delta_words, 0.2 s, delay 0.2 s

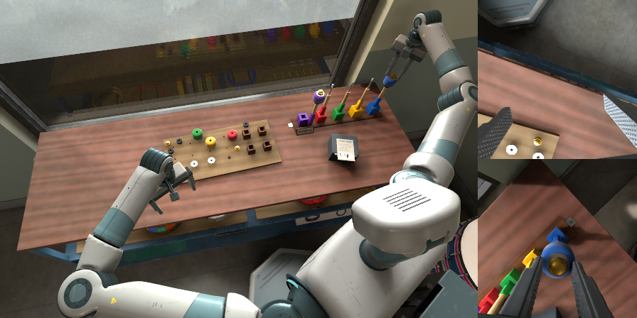R 685 908 943, 0 100 0, 74 0 -67, 40. L -230 924 363, 0 100 0, -77 0 -63, 128. Base. Camera 1176, -1 87 49, 100 1 0

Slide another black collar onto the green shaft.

R left 23 up 10 near 17 tipaway 0 L right 0 tipaway 0 B500500500
